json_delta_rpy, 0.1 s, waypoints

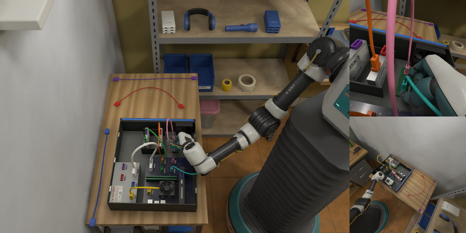R 499 -379 38, 31 -31 -90, -64 -77 4, 10, tips 15 29 124, 15 65 125, 6 43 74, -10 40 66, -22 40 57. Base. Camera 842 226 1215, -29 -52 -81, -87 50 0

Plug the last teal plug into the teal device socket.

{"arm": {"position": {"x": 0.1, "y": -0.4, "z": 6.0}, "rotation": {"roll": 0.1, "pitch": -0.3, "yaw": 0.1}, "grip": 0.10, "thumb": {"thumb_x": 0.1, "thumb_y": 0.5, "thumb_z": 0.0}, "index": {"index_x": 0.1, "index_y": -1.0, "index_z": 0.1}, "middle": {"middle_x": -0.2, "middle_y": 0.2, "middle_z": 1.1}, "ring": {"ring_x": -0.1, "ring_y": 0.4, "ring_z": 0.2}, "little": {"little_x": 0.2, "little_y": 0.0, "little_z": 1.3}}, "base": {"forward": -0.3, "left": -0.8, "turn_left": -0.1}}
